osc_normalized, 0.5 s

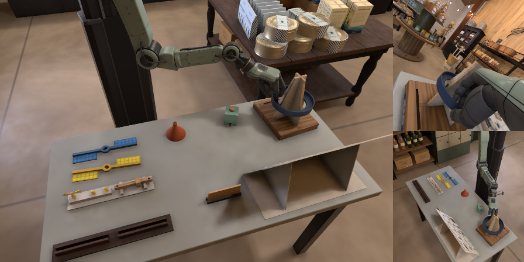R 471 472 132, 30 20 -93, 71 61 36, 18, tips 19 37 148, 30 74 150, 8 75 150, -13 49 77. Camera 1079 -274 876, -58 35 -74, 51 86 0

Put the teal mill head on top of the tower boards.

[-0.074, -0.047, 0.224, 0.000, 0.000, 0.000, 0.69, 0.000, 0.000, 0.000, 0.000, 0.000, 0.000, 0.000, 0.000, 0.000, 0.000, 0.000, 0.000]
